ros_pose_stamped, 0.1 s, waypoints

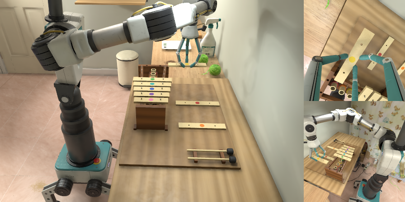R 580 120 160, 1 0 -100, 0 -100 0, 35, tips 0 -28 199, 18 13 198, -18 13 198. Base. Camera 433 -977 699, -2 82 -57, 100 3 0
pose: {position: {x: 0.5798, y: 0.1199, z: 0.1602}, orientation: {x: 1.000, y: -0.001, z: 0.006, w: 0.001}}
gripper: {position: 0.0353}
thumb: {thumb_x: 0.0000, thumb_y: -0.0276, thumb_z: 0.1989}
index: {index_x: 0.0177, index_y: 0.0133, index_z: 0.1980}
middle: {middle_x: -0.0181, middle_y: 0.0130, middle_z: 0.1980}
base: {forward: 0.0000, left: 0.0000, turn_left: 0.000}

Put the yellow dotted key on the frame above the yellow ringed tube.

pose: {position: {x: 0.5020, y: 0.0813, z: 0.1825}, orientation: {x: 1.000, y: -0.005, z: -0.001, w: -0.001}}
gripper: {position: 0.0215}
thumb: {thumb_x: 0.0000, thumb_y: -0.0199, thumb_z: 0.1966}
index: {index_x: 0.0147, index_y: 0.0073, index_z: 0.1970}
middle: {middle_x: -0.0142, middle_y: 0.0079, middle_z: 0.1967}
base: {forward: -0.0001, left: 0.0005, turn_left: 0.000}
